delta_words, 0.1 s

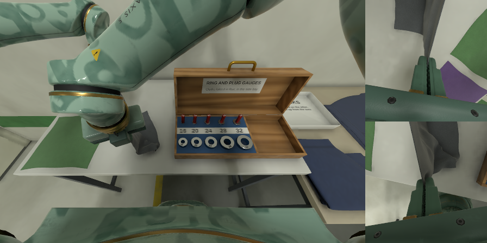R -159 311 168, -17 97 19, 91 9 40, 2. L -254 311 388, -6 99 -9, -91 -9 -39, 2. Base. Head 0 54. Camera 479, 0 81 58, 100 0 0

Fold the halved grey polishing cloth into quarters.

R left 12 down 12 near 5 tipnear 1 tipleft 1 close 1 L left 12 down 12 near 5 tipnear 1 tipleft 1 close 2 B500500500 E500500
